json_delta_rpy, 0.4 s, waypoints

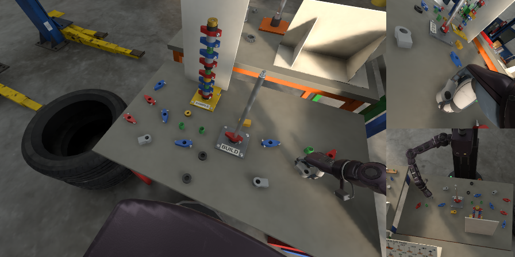R 448 -266 744, 0 0 -100, 58 82 0, 30, tips 13 10 105, 12 67 105, 5 37 57, -8 34 52, -17 33 47. Base. Head 24 59. Camera 113 25 1335, 47 22 -85, 41 -91 0

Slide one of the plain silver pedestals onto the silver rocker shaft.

{"arm": {"position": {"x": -6.1, "y": -2.3, "z": 43.5}, "rotation": {"roll": 0.0, "pitch": -0.1, "yaw": 2.0}, "grip": 0.19, "thumb": {"thumb_x": 1.0, "thumb_y": 22.8, "thumb_z": -3.9}, "index": {"index_x": 2.4, "index_y": -22.2, "index_z": -4.8}, "middle": {"middle_x": 0.0, "middle_y": 0.0, "middle_z": -3.0}, "ring": {"ring_x": 0.1, "ring_y": -0.1, "ring_z": -3.1}, "little": {"little_x": 0.1, "little_y": 0.0, "little_z": -3.1}}}
